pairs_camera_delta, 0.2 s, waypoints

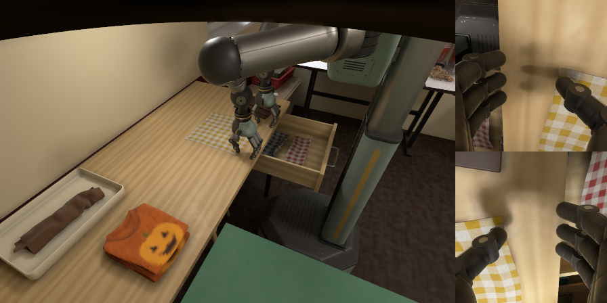R 174 -140 1161, 10 80 60, 90 18 -39, 49, tips 0 -34 146, 23 32 147, 0 33 147, -23 33 147. L 71 -2 994, 10 80 60, -90 -18 40, 49, tips 0 34 145, 23 -33 147, 0 -32 147, -23 -33 147. Base. Camera 1446, 1 -77 -64

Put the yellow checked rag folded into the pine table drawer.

R: position x=-6 y=-8 z=-5 rotation rx=-1.1 ry=+0.6 rz=-0.8 grip=+1 thumb thumb_x=+0 thumb_y=-1 thumb_z=-1 index index_x=+0 index_y=+1 index_z=+0 middle middle_x=+0 middle_y=+0 middle_z=+0 ring ring_x=+0 ring_y=+1 ring_z=+0 | L: position x=-6 y=-10 z=-3 rotation rx=-0.4 ry=+1.0 rz=-0.7 grip=+1 thumb thumb_x=+0 thumb_y=+0 thumb_z=+0 index index_x=+0 index_y=+0 index_z=+0 middle middle_x=+0 middle_y=-1 middle_z=+0 ring ring_x=+0 ring_y=+0 ring_z=+0 | base forward=+1 left=+0 turn_left=+0.0
